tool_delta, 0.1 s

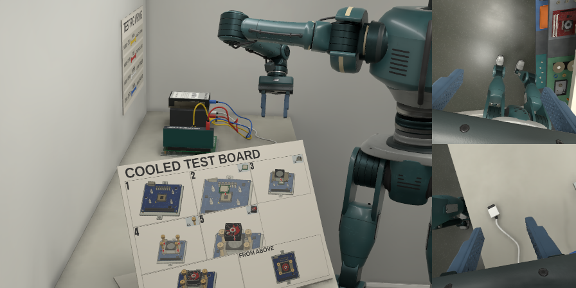R 206 537 1874, -5 87 -49, -98 4 17, 60. L 606 326 1259, 0 100 0, -93 0 37, 110. Base. Camera 678, 1 33 95, 100 -3 0

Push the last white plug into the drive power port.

R510478548508507483500 L500500500
